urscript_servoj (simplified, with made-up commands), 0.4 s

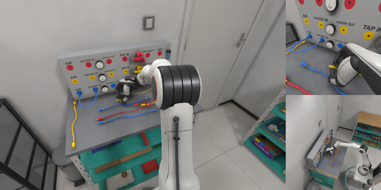R joints 17 23 97 43 54 -65, 701 -1 11, -6 49 -87, 99 12 0, 11, tips 24 44 155, 24 90 157, 8 62 105, -14 58 93, -30 56 85. Torso joints 357. Base. Head -23 38. Camera 21 122 586, 72 -31 -62, -40 -92 0
servoj([0.2973, 0.4100, 1.7008, 0.7420, 0.9395, -1.1312])
rq_move(234)
set_thumb([0.024, 0.044, 0.155])
set_index([0.024, 0.090, 0.157])
set_middle([0.008, 0.062, 0.105])
set_ring([-0.014, 0.058, 0.093])
set_little([-0.030, 0.056, 0.085])
set_torso([0.357])
set_base([0.000, 0.000, 0.0000])
set_head([-0.4095, 0.6718])

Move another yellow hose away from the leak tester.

servoj([0.2970, 0.4186, 1.7144, 0.7698, 0.9227, -1.1523])
set_thumb([0.024, 0.043, 0.155])
set_index([0.024, 0.091, 0.157])
set_base([0.000, 0.000, -0.0002])
